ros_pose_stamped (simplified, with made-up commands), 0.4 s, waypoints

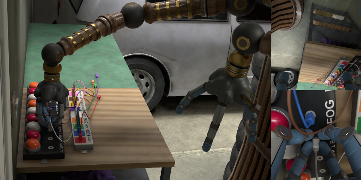R 845 -125 54, 1 6 -100, -58 82 4, 19, tips 0 -20 178, 19 0 178, 0 19 179, -19 0 179. L 394 368 322, 5 -20 -98, 53 83 -15, 195, tips 0 110 179, 110 0 179, 0 -110 179, -110 0 179. Base. Camera 892 1336 885, -23 -88 -42, -97 21 10
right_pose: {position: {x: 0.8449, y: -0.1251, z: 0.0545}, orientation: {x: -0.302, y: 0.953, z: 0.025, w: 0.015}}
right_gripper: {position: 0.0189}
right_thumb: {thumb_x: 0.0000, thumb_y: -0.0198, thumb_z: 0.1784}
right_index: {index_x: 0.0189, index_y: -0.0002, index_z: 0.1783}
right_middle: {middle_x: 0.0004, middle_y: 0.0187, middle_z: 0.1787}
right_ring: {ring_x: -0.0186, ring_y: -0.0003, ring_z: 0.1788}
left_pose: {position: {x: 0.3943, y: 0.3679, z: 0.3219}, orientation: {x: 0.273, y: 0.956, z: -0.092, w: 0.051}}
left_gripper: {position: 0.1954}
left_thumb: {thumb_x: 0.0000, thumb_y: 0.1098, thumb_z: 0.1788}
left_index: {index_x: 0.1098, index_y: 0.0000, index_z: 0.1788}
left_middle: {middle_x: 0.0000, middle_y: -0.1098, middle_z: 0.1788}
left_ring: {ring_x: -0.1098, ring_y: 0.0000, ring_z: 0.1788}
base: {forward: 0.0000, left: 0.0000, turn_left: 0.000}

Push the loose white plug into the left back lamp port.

right_pose: {position: {x: 0.8436, y: -0.1309, z: 0.0525}, orientation: {x: -0.302, y: 0.953, z: 0.023, w: 0.013}}
right_gripper: {position: 0.0265}
right_thumb: {thumb_x: 0.0000, thumb_y: -0.0331, thumb_z: 0.1789}
right_index: {index_x: 0.0337, index_y: -0.0002, index_z: 0.1791}
right_middle: {middle_x: -0.0149, middle_y: 0.0232, middle_z: 0.1698}
right_ring: {ring_x: -0.0232, ring_y: 0.0148, ring_z: 0.1701}
left_pose: {position: {x: 0.3945, y: 0.3672, z: 0.3223}, orientation: {x: 0.273, y: 0.956, z: -0.089, w: 0.052}}
base: {forward: 0.0002, left: -0.0001, turn_left: 0.000}
